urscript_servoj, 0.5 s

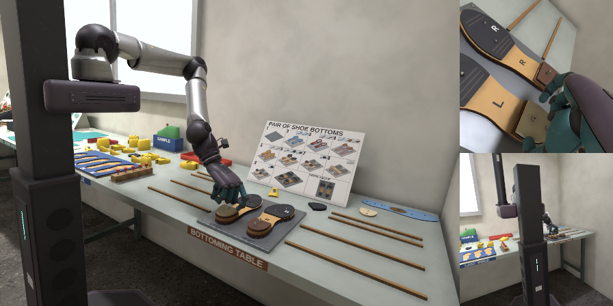R joints 8 95 -48 113 -19 -35 101, 244 -379 49, -1 -1 -100, 6 -100 1, 36, tips 15 12 112, 15 82 114, 7 44 66, -10 43 57, -22 41 51. Torso joints 852. Base. Camera -328 -803 378, 78 59 -23, 61 -79 7
servoj([0.1312, 1.6535, -0.8416, 1.9705, -0.3237, -0.6044, 1.7704])
rq_move(161)
set_thumb([0.015, 0.012, 0.112])
set_index([0.015, 0.082, 0.114])
set_middle([0.007, 0.044, 0.066])
set_ring([-0.010, 0.043, 0.057])
set_little([-0.022, 0.041, 0.051])
set_torso([0.852])
set_base([0.000, 0.000, 0.0000])

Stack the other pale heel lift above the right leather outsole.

servoj([0.1336, 1.5162, -0.8880, 2.0582, -0.4343, -0.6039, 1.7635])
rq_move(155)
set_thumb([0.015, 0.012, 0.113])
set_middle([0.007, 0.044, 0.074])
set_ring([-0.010, 0.041, 0.065])
set_little([-0.021, 0.039, 0.059])
set_torso([0.853])
